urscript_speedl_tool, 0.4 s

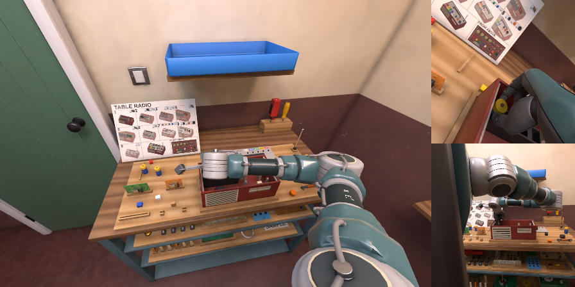R -38 514 431, -2 99 14, -16 -14 98, 11, tips 16 28 124, 16 64 125, 6 45 63, -10 43 56, -22 42 51. Base. Head -31 40. Camera 630, 0 64 77, 100 0 0

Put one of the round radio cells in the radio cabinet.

speedl(in_tool([-0.001, -0.001, 0.000, 0.00, 0.00, 0.00]), a=5)
rq_move(223)
set_thumb([-0.003, -0.033, 0.008])
set_index([-0.002, 0.030, 0.008])
set_middle([0.000, 0.000, 0.000])
set_ring([0.000, 0.000, 0.000])
set_little([0.000, 0.000, 0.000])
set_base([0.000, 0.000, 0.000])
set_head([0.00, 0.00])
